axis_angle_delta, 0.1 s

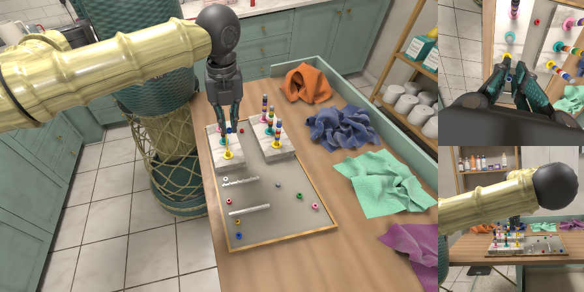R 538 103 989, 1 0 -100, 37 93 1, 13. Camera 932 -66 1383, -63 21 -75, 43 90 -11

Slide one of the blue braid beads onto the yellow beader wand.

position: -1.1 -0.8 0.0; rotation: -0.04 0.45 0.89 1.1; gripper: 0.0
